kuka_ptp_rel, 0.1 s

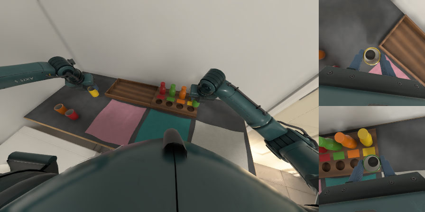R joints 45 31 -50 110 33 -101 59, 501 -155 112, 42 -6 -90, -12 -99 1, 44. L joints 98 72 -114 99 -111 56 -128, 516 436 118, 42 13 -90, 29 -96 0, 44. Torso joints 504. Base. Head 6 52. Camera 105 7 530, 62 6 -78, 10 -99 0

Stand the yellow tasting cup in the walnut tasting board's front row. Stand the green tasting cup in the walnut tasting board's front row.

R: PTP_REL {A1 0.87, A2 -2.84, A3 -1.08, A4 -1.31, A5 -1.08, A6 -1.04, A7 1.03}
R: GRIP(41.4)
L: PTP_REL {A1 -0.13, A2 -0.65, A3 0.40, A4 1.73, A5 -0.66, A6 0.59, A7 0.98}
L: GRIP(41.5)
